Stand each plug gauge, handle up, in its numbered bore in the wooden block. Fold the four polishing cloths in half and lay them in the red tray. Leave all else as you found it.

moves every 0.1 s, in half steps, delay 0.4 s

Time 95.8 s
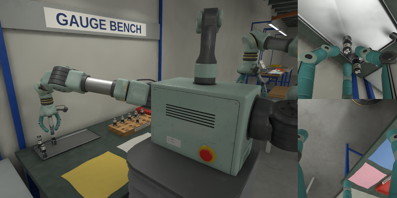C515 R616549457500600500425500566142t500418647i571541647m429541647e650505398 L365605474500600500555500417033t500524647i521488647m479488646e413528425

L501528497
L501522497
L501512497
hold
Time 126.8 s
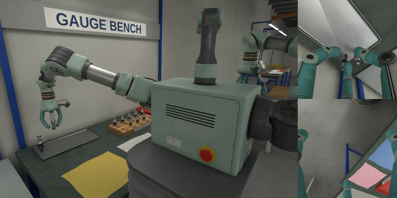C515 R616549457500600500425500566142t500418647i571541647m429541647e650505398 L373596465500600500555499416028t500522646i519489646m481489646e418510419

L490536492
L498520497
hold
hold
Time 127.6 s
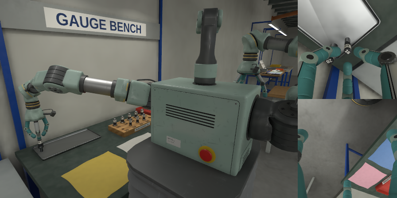C515 R616549457500600500425500566142t500418647i571541647m429541647e650505398 L358605456501600500555500416028t500522646i519489646m481489646e413527418

L502528496
L502532496
L501534497
L501528497
L501522497
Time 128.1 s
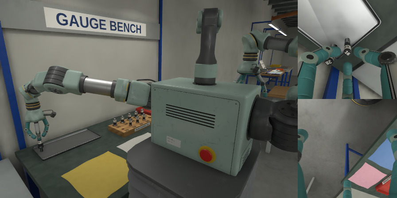C515 R616549457500600500425500566142t500418647i571541647m429541647e650505398 L358606456500600500555500416028t500522646i519489646m481489646e413528417

L501512497
hold
hold
hold
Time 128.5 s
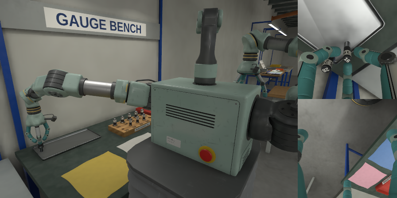C515 R616549457500600500425500566142t500418647i571541647m429541647e650505398 L358612456500600500555500416028t500522646i519489646m481489646e413531417

Lt500496500i497502500m503501500
Li496502500m504502500
Lt500495500i496502500m504502500
Lt500495500i496502500m504502500
Lt500496500i496503500m504502500
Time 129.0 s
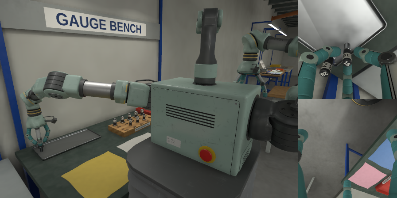C515 R616549457500600500425500566142t500418647i571541647m429541647e650505398 L358614456500600500555500416028t500522646i519489646m481489646e413532417

Lt500495500i496503500m504502500
Lt500495500i496503500m504502500
Lt500499499i498501499m502501499
Lt500492495i488507493m512507493
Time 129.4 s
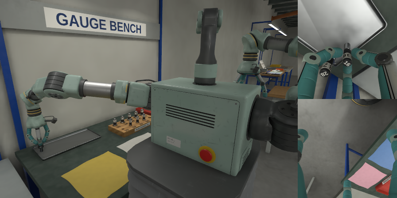C515 R616549457500600500425500566142t500418647i571541647m429541647e650505398 L358614456500600500555500416018t500516646i515491647m485491646e413532417

Lt500483490i478513484m522513484
Lt500478486i472516478m528516478
Li473515479m527516479
Lt500479487i474514480
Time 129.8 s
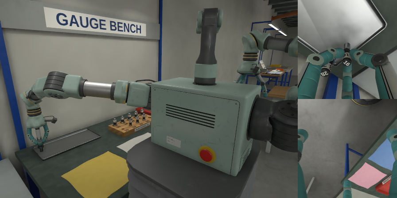C515 R616549457500600500425500566142t500418647i571541647m429541647e650505398 L358614456500600500555500416013t500513647i513493647m487492647e413532418

Lt500480488
hold
hold
L501490497
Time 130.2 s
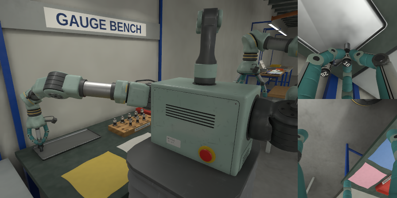C515 R616549457500600500425500566142t500418647i571541647m429541647e650505398 L358614456500600500555500416009t500512645i511494646m488493646e413532418

L501478497
L501458497
L501438497
L499416496
L502402496
L510396501
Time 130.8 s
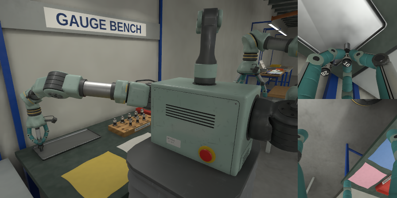C515 R616549457500600500425500566142t500418647i571541647m429541647e650505398 L358613456500600500555500416009t500512645i511494646m488493646e413532417

L522402507e514446493
L553428525
L581458540
L606480552
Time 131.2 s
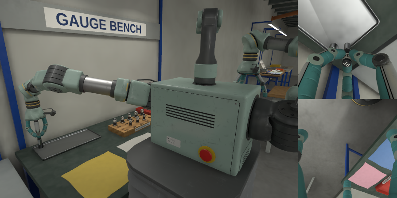C515 R616549457500600500425500566142t500418647i571541647m429541647e650505398 L358604456500600500555500416009t500512645i511494646m488493646e414525417

L618492559
L622496561
L622496561
L622496561
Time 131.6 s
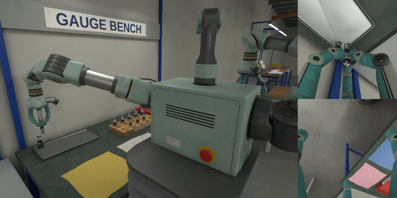C515 R616549457500600500425500566142t500418647i571541647m429541647e650505398 L364589459500600500555500416009t500512645i511494646m488493646e417515415

L621498560
L623498560
L623498560
L623496560
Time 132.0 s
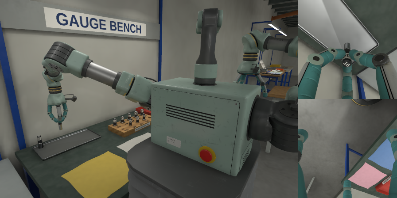C515 R616549457500600500425500566142t500418647i571541647m429541647e650505398 L383589470500600500555500416009t500512645i511494646m488493646e421505415

L621496560
L621496560e526472564
L621498560e527476571
L622498561e528480575
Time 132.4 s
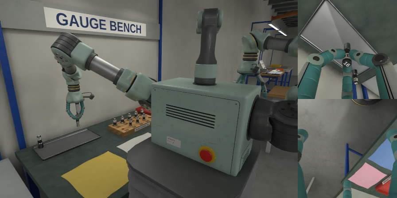C515 R616549457500600500425500566142t500418647i571541647m429541647e650505398 L400589479500600500555500416009t500512645i511494646m488493646e425497421

L622498561e533480579
L622498561i473513480m526517479e536484584
L621496560e539486585
L613498555e539490582
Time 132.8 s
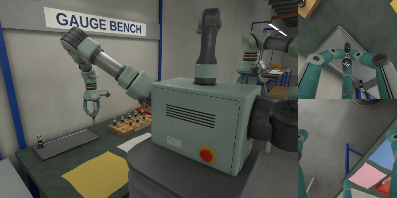C515 R616549457500600500425500566142t500418647i571541647m429541647e650505398 L422589490500600500555500416009t500512645i511494646m488493646e430492431

L602500550e538496576
L582512537e530506567
L559524528
L533538514
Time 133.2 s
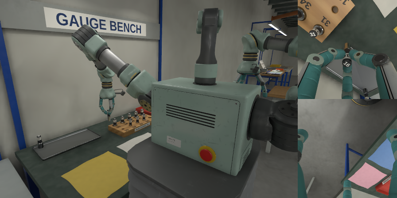C515 R616549457500600500425500566142t500418647i571541647m429541647e650505398 L442589501500600500555500416009t500512645i511494646m488493646e435488443

L516548506
L506554498
L502554496500500500500
L501544497
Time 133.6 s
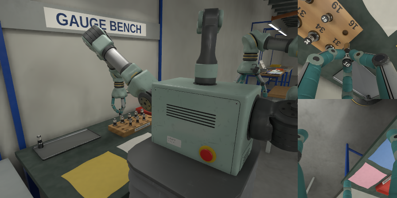C515 R616549457500600500425500566142t500418647i571541647m429541647e650505398 L456590508500600500555500416009t500512645i511493645m488493646e441488454

L501532497
L501518497
hold
L499500496
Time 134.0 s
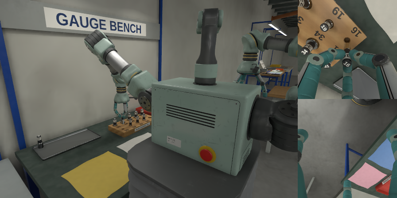C515 R616549457500600500425500566142t500418647i571541647m429541647e650505398 L458599509500600500555500416009t500512645i511493645m488493646e441492460

hold
hold
hold
L501498497
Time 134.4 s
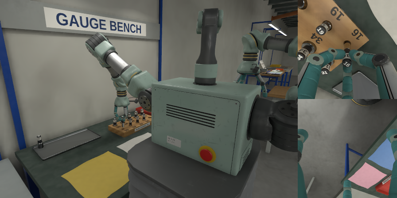C515 R616549457500600500425500566142t500418647i571541647m429541647e650505397 L458604509500600500555500416009t500512645i511493645m488493646e440494463

L502498499501500502500
L502500499
L503500498501500504500
L502502496
L502504496501500504500
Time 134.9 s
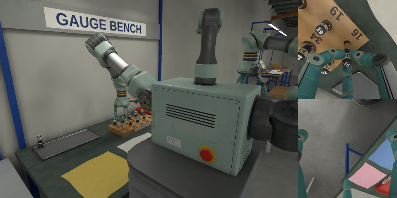C515 R616549457500600500425500566142t500418647i571541647m429541647e650505397 L458604509500600500555500416009t500512645i511493645m488493646e440494463

L501504497
L501506497
L499506498
L499506496i474514481m527516479
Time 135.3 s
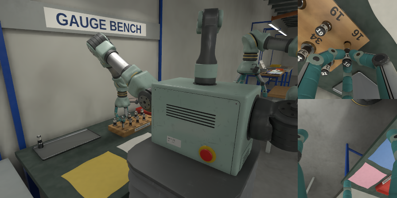C515 R616549457500600500425500566142t500418647i571541647m429541647e650505397 L459605509498600500555501416009t500512645i511493645m488493646e441494464

L499506496
L499504496
hold
hold
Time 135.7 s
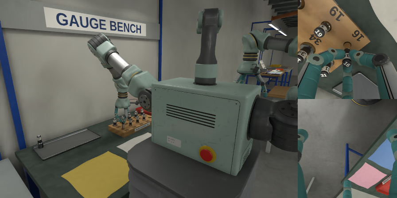C515 R616549457500600500425500566142t500418647i571541647m429541647e650505397 L459606509497600500555502416009t500512645i511493645m488493646e442495465

hold
L501500497
L501504497
L501510497
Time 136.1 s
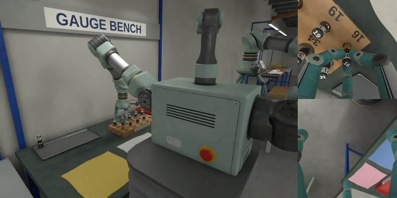C515 R616549457500600500425500566142t500418647i571541647m429541647e650505397 L459607509497600500555502416009t500512645i511494646m488493646e442495466

L501512497
L501514497
L501514497
L501514497
L501510497
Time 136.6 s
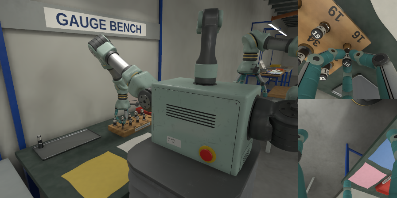C515 R616549457500600500425500566142t500418647i571541647m429541647e650505397 L459608509497600500555502416009t500512645i511494646m488493646e442496466

hold
hold
L501498497
hold
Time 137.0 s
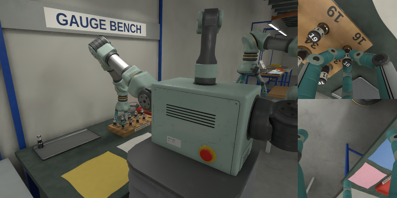C515 R616549457500600500425500566142t500418647i571541647m429541647e650505397 L459611509497600500555502416009t500512645i511494646m488493646e442497468

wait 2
Lt499485491i479511486m522513485
Lt500495497i493504496m508505496
Lt500501500i501500500m499500500
Lt500502500i502499500m498499500
Lt500503500i502498500m498498500
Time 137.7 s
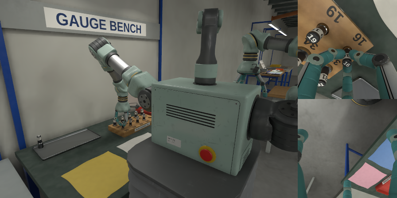C515 R616549457500600500425500566142t500418647i571541647m429541647e650505397 L459612509497600500555502416009t500512645i511494646m488493646e442498468

Lt500503500i503498500m497498500
Lt500508500i507496500m493496500
hold
Lt500506501
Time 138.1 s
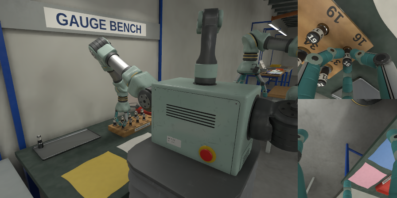C515 R616549457500600500425500566142t500418647i571541647m429541647e650505397 L459612509497600500555502416014t500514646i513493646m486492646e442498468

Lm499499501
Li501499501
hold
hold
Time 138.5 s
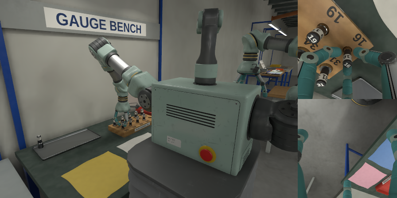C515 R616549457500600500425500566142t500418647i571541647m429541647e650505397 L459612509497600500555502416029t500522646i519489646m480488646e442498468

hold
L499490496t500501500i501500500m499500500
L499480496
L499460496t500501500
L498440497
L487420492
L468414485
L435430471
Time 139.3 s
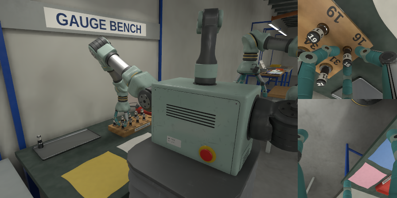C515 R616549457500600500425500566142t500418647i571541647m429541647e650505397 L459611509497600500555502416033t500524647i521488647m479488647e442498468

L403456458
L380480449
L371494446499500498500
L371498446
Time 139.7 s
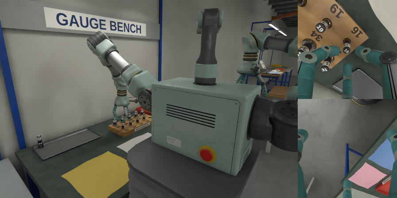C515 R616549457500600500425500566142t500418647i571541647m429541647e650505397 L457601509497600501555502416033t500525647i521488647m479488647e442491461

L370498444
L370496444500500500500
L370496444
L370496444
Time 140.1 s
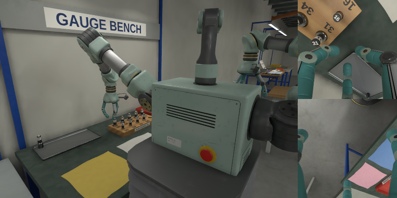C515 R616549457500600500425500566142t500418647i571541647m429541647e650505398 L440596502498600501555502416033t500525647i521488647m479488647e435491448

L370498444500500500500e462546446
L370498444
L370498444
L370498444500500500500
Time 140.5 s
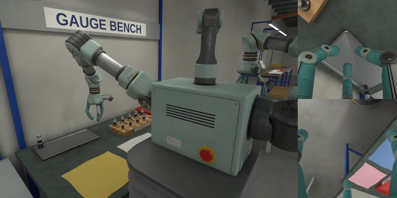C515 R616549457500600500425500566142t500418647i571541647m429541647e650505398 L419596494499600500555501416033t500525647i521488647m479488647e428495437

L370498444
L370498444
L370498444500500500500
L369496447e469588501
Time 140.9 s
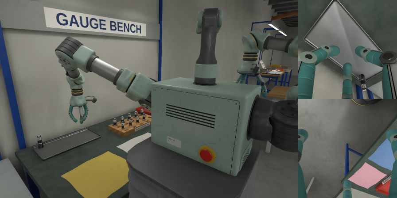C515 R616549457500600500425500566142t500418647i571541647m429541647e650505398 L398596485499600500555501416033t500525647i521488647m479488647e423502428

L372498448e468608509
L382504451e472616526
L397512456e481610551
L424526464e488600558
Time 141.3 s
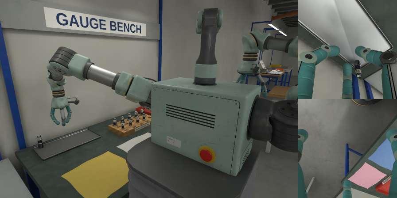C515 R616549457500600500425500566142t500418647i571541647m429541647e650505398 L380596478500600500555501416033t500525647i521488647m479488647e418512424

L450542475
L474546486
L487538492
L496524493
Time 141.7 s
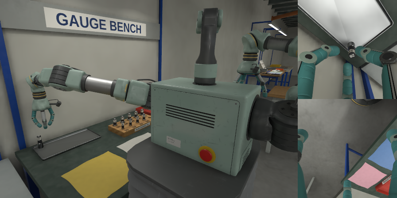C515 R616549457500600500425500566142t500418647i571541647m429541647e650505398 L357596469501600501555500416033t500525647i521488647m479488647e413529427

L499510496
L501502497500500500500
L501498497
hold
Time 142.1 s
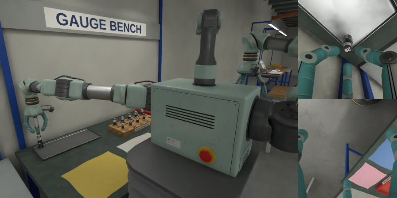C515 R616549457500600500425500566142t500418647i571541647m429541647e650505397 L351603466500600500555500416033t500525647i521488647m479488647e413540433

hold
L503502498
L503508498
L505518497
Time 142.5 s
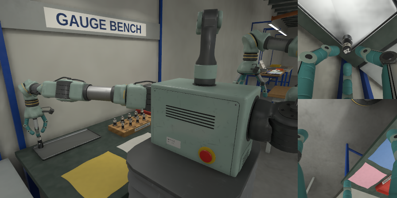C515 R616549457500600500425500566142t500418647i571541647m429541647e650505397 L350605466500600500555500416033t500525647i521488647m479488647e413541434

L506528498
L506534498
L503534498
L501528497
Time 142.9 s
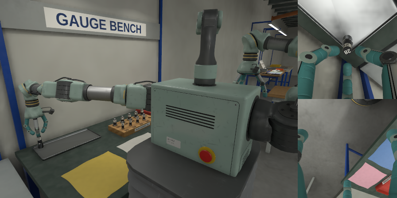C515 R616549457500600500425500566142t500418647i571541647m429541647e650505397 L351606466500600500555500416033t500525647i521488647m479488647e413542434

L501520497
L501512497
hold
hold
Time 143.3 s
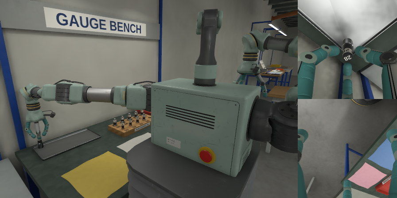C515 R616549457500600500425500566142t500418647i571541647m429541647e650505397 L351611466500600500555500416033t500525647i521488647m479488647e413544433

hold
hold
hold
L503498498
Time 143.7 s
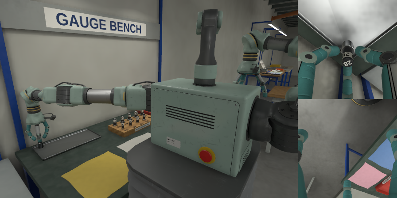C515 R616549457500600500425500566142t500418647i571541647m429541647e650505397 L351614466500600500555500416033t500525647i521488647m479488647e413547433

hold
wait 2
Lt500495500i496502500m505503500
Li495503500
Lt500495500i495503500m506503500
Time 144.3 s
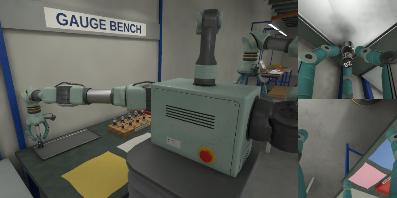C515 R616549457500600500425500566142t500418647i571541647m429541647e650505397 L351614466500600500555500416033t500525647i521488647m479488647e413547433

Lt500495500i495503500m506503500
Lt500495500i495503500m506503500
Lt500495500i495503500m501501499
Li494503500m500500499
Lt500495497i493504496m509506495
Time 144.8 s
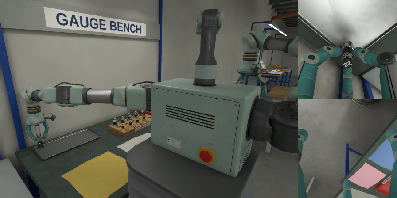C515 R616549457500600500425500566142t500418647i571541647m429541647e650505397 L351614466500600500555500416024t500520647i517490647m483490647e413547433

Lt500487493i483510489m521512489
Lt500483491i479512485m525514485
Lm523513486
hold
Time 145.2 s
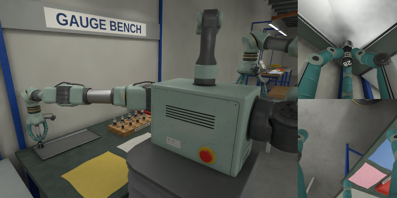C515 R616549457500600500425500566142t500418647i571541647m429541647e650505397 L351614466500600500555500416017t500516647i514492648m485491647e413547433

Lt500484491
hold
hold
L502488496
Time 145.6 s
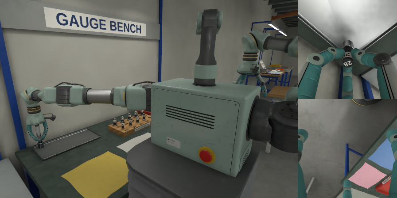C515 R616549457500600500425500566142t500418647i571541647m429541647e650505397 L351614466500600500555500416013t500515646i513494647m487493647e413547433

L502476496
L502454496
L502432496
L502410496
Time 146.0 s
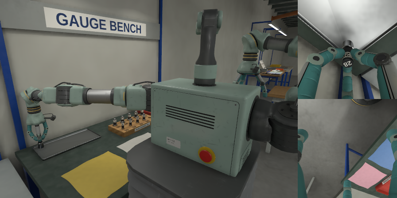C515 R616549457500600500425500566142t500418647i571541647m429541647e650505397 L351614466500600500555500416013t500515646i512494647m487493647e413547433

L503398498t500482490i477512484m524514483
L512394504t500480488i474513481m527516480
L528402513t500478487i472514479m529517478
L554430531
